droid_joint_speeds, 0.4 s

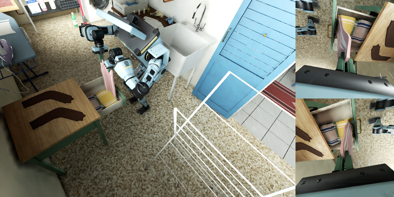R joints 122 29 -65 122 92 -97 1, 421 -50 968, 15 26 -95, -99 0 -16, 4. L joints 115 34 -59 126 90 -98 -1, 420 79 961, 17 -30 -94, 99 2 17, 4. Torso joints 312. Base. Camera 787 897 1806, -43 -41 -81, -78 62 10

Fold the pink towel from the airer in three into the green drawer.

[-0.16, 0.01, -0.09, -0.22, -0.14, 0.09, -0.25, 0.95, -0.16, 0.01, -0.09, -0.21, -0.15, 0.10, -0.25, 0.97, 0.000, 0.000, 0.000, 0.000]
